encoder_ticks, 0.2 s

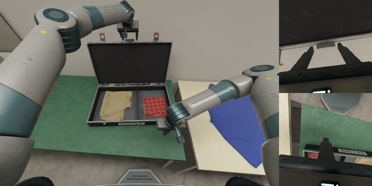R joints 82 35 -117 141 -124 78 -69, 372 -150 181, 9 0 -100, -2 100 0, 0. L joints 103 5 -110 44 82 -55 48, 959 71 482, 67 1 -74, -2 100 0, 90. Torso joints 887. Base. Head 0 49. Camera 136 -1 809, 66 0 -75, 0 -100 0
2983,2447,719,3650,636,2934,1262,0,3218,2104,799,2553,2983,1424,2594,90,887,0,0,2048,2048,2602

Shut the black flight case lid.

2983,2447,719,3651,635,2934,1263,0,3207,2094,802,2526,2982,1431,2580,90,887,0,0,2048,2048,2601
